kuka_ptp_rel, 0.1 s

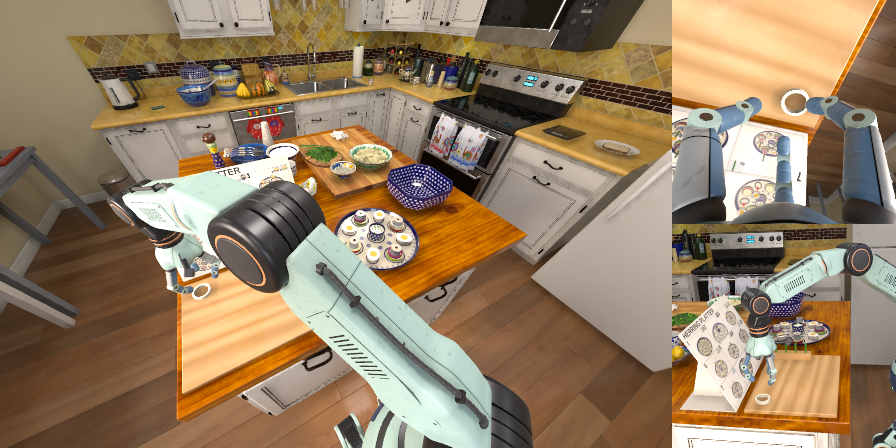R joints -34 42 61 -5 71 -39, 516 343 92, -1 -1 -100, 28 96 -2, 58, tips 0 -37 147, 32 19 147, -32 18 147. Torso joints 276. Base. Camera 45 172 616, 64 -33 -70, -47 -89 0

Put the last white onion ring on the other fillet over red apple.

PTP_REL {A1 -0.28, A2 1.17, A3 -1.08, A4 -0.03, A5 -0.07, A6 0.29}
GRIP(57.5)
